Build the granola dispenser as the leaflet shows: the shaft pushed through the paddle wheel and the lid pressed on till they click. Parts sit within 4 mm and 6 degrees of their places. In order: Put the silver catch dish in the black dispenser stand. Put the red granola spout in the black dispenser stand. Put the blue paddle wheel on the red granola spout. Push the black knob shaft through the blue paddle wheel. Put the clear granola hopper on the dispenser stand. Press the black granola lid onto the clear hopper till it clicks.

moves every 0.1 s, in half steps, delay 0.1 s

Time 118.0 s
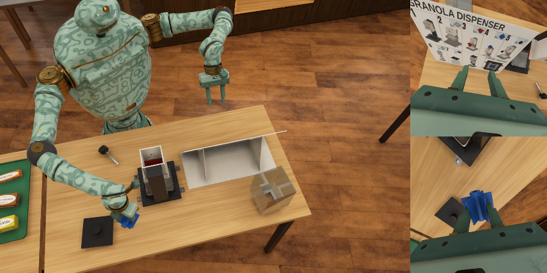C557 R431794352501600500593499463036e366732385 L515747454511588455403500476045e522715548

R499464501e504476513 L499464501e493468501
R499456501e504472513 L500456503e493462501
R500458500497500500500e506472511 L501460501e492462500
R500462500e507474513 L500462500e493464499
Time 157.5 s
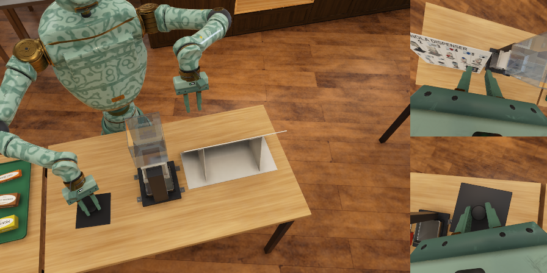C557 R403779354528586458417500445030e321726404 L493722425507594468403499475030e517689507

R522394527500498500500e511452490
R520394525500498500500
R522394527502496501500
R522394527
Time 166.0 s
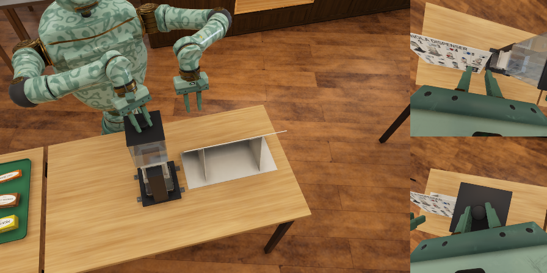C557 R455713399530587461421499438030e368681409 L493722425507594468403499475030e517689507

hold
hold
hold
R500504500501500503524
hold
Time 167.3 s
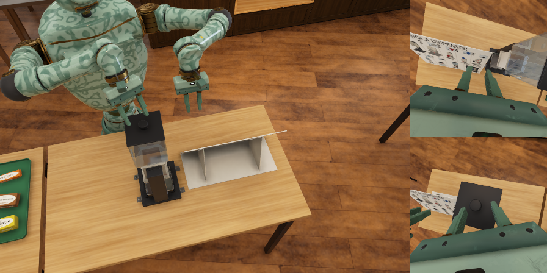C557 R449704402530587460421499438054e364675410 L493722425507594468403499475030e517689507

R415486538
R414488540e428482497
R421490537
R433492531
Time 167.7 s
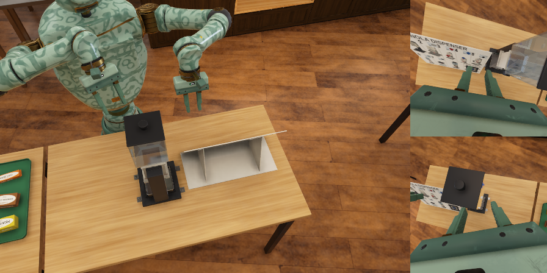C557 R430700410530586460421499438054e348670409 L493722425507594468403499475030e517689507

R452494523
R470496515
R486498508
hold
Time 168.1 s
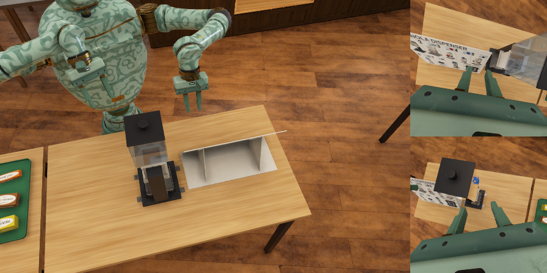C557 R421699414530587460421499438054e338667410 L493721425507594468403499475030e517689507

R497500501502500501500
hold
hold
hold
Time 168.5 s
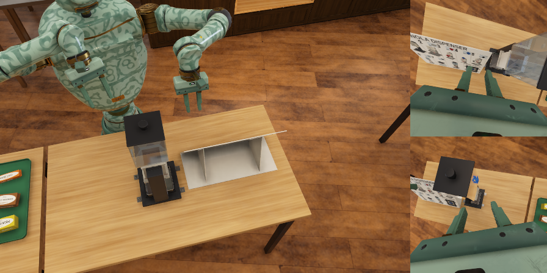C557 R421699414530587461421499438054e338667410 L493722425507594468403499475030e517689507

hold
hold
hold
hold
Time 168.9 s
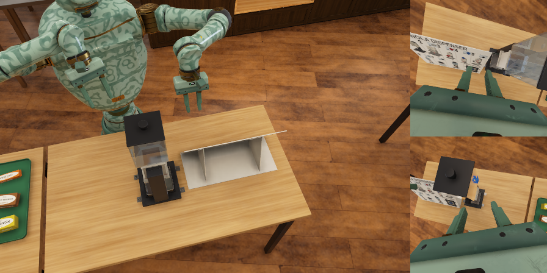C557 R421699414530587461421499438054e338667410 L493722425507594468403499475030e517689507

hold
hold
hold
hold
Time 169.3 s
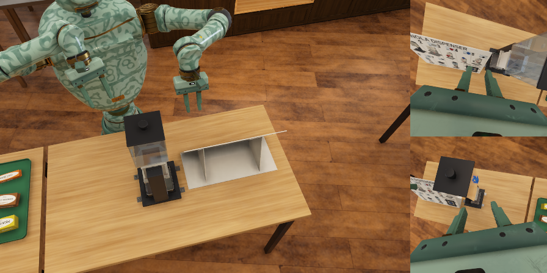C557 R421699414530587461421499438054e338667410 L493722425507594468403499475030e517689507

done
